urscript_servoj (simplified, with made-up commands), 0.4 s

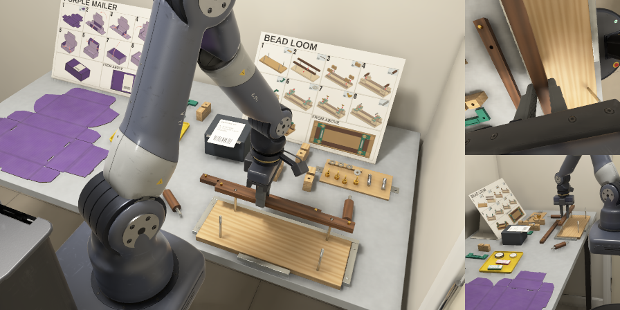R joints 27 31 113 0 36 63, 355 -153 90, 0 0 -100, -100 0 0, 21. Torso joints 539. Base. Camera -317 -341 789, 72 28 -64, 38 -92 2
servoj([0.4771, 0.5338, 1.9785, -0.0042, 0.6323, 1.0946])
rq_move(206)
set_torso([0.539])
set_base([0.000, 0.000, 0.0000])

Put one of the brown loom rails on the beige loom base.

servoj([0.4784, 0.5626, 1.9821, -0.0056, 0.5987, 1.0944])
rq_move(255)
